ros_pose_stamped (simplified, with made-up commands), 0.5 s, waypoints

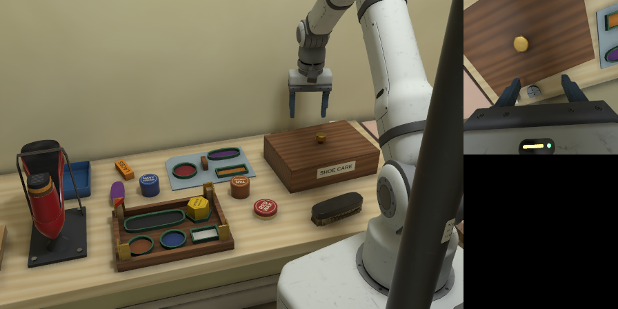R 618 -181 132, -1 0 -100, 46 89 0, 75. Base. Camera -360 538 769, 75 -37 -54, -46 -89 -2
pose: {position: {x: 0.6180, y: -0.1808, z: 0.1322}, orientation: {x: -0.239, y: -0.971, z: 0.000, w: 0.004}}
gripper: {position: 0.0745}
base: {forward: 0.0000, left: 0.0000, turn_left: 0.000}

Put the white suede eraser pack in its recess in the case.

pose: {position: {x: 0.6591, y: -0.3165, z: 0.0951}, orientation: {x: -0.194, y: -0.981, z: 0.002, w: 0.001}}
